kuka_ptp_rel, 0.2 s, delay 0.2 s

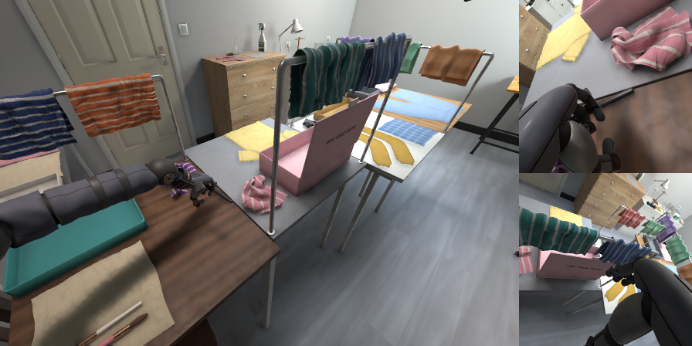R joints 157 54 -103 73 -77 106 -161, 434 -390 1377, 0 0 -100, 100 0 0, 96, tips 15 -12 123, 21 106 124, 4 106 125, -13 107 122, -28 104 102. L joints 82 33 -95 81 74 -44 17, 642 95 837, -1 0 -100, -80 60 1, 14, tips 17 -27 107, 17 -68 107, 7 -43 74, -10 -40 66, -21 -39 59. Torso joints 635. Base. Head -9 40. Camera 135 -13 1357, 76 -12 -64, -16 -99 0

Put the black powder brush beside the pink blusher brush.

L: PTP_REL {A1 -1.99, A2 -7.33, A3 4.37, A4 -14.72, A5 7.91, A6 -2.29, A7 -16.71}
L: GRIP(13.8)
